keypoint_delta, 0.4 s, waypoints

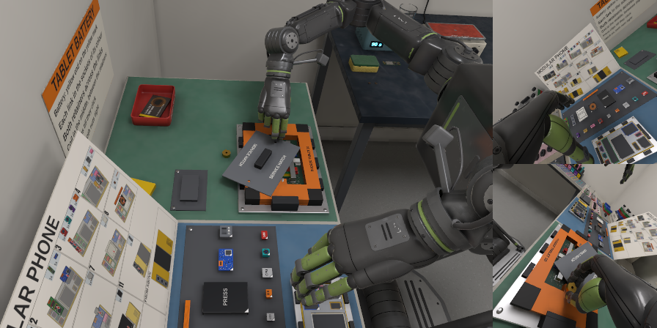R 125 668 752, 1 100 0, -8 0 -100, 13, tips 16 32 124, 24 60 126, 6 59 125, -10 43 56, -22 42 51. L 158 461 245, 0 100 0, 100 0 3, 96, tips 15 12 123, 21 -106 124, 4 -106 125, -13 -107 122, -28 -104 102. Base. Camera 710, 5 73 69, 100 -7 0

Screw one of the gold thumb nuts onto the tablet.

R502500499481500481517500519t501514495i498491497m500494498r500500500l501500500 L500501500500499500500500500 B500500500
